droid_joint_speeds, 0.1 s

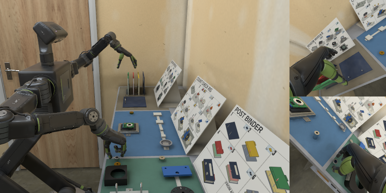R joints 91 93 -102 131 -116 49 -148, 377 -329 25, -1 0 -100, 97 26 -1, 21, tips 15 22 125, 15 71 126, 6 43 74, -10 40 66, -22 39 59. L joints 97 81 -58 113 86 -93 31, 412 383 265, 1 0 -100, -100 0 -1, 96, tips 15 12 123, 21 -106 124, 4 -106 125, -13 -107 122, -28 -104 102. Torso joints 373. Base. Camera 446 -1166 565, 6 95 -32, 100 -6 1

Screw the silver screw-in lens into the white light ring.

[-0.01, -0.01, 0.00, 0.01, -0.02, 0.00, 0.02, 0.79, 0.000, 0.000, 0.000, 0.000, 0.000, 0.000, 0.000, 0.000, 0.000, 0.000, 0.000, 0.000, 0.000, 0.000, 0.000, 0.00, 0.00, 0.00, 0.00, 0.00, 0.00, 0.00, 0.00, 0.000, 0.000, 0.000, 0.000, 0.000, 0.000, 0.000, 0.000, 0.000, 0.000, 0.000, 0.000, 0.000, 0.000, 0.000, 0.000, 0.000, 0.000, 0.00]
